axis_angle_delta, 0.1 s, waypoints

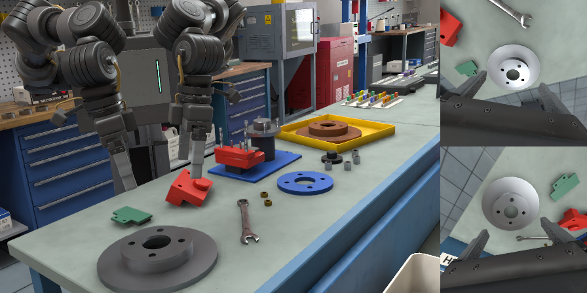R 665 -65 190, -1 18 -98, -100 -1 1, 110. L 665 55 191, 0 -17 -98, 100 1 0, 110. Base. Camera 1466 -79 459, -93 23 -29, 26 96 -7

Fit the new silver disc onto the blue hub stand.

right position: -0.2 0.2 0.1; rotation: -0.61 -0.79 -0.01 0.7
left position: -0.1 0.1 0.1; rotation: 0.01 0.02 1.00 0.4
base: 0.9 0.0 -2.2
